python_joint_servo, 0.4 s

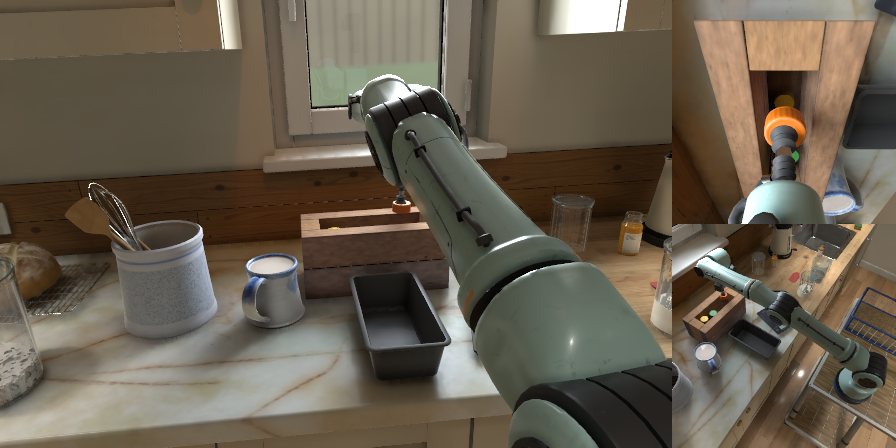R joints 82 67 -21 31 21 84 74, 238 -820 1083, 3 0 -100, -24 97 -1, 0. Camera 441 129 1397, -6 -94 -35, -100 8 -4
arm.servo_j([1.431, 1.168, -0.359, 0.545, 0.367, 1.458, 1.284])
arm.gripper.move(0.000)

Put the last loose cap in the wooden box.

arm.servo_j([1.426, 1.181, -0.361, 0.579, 0.373, 1.413, 1.274])
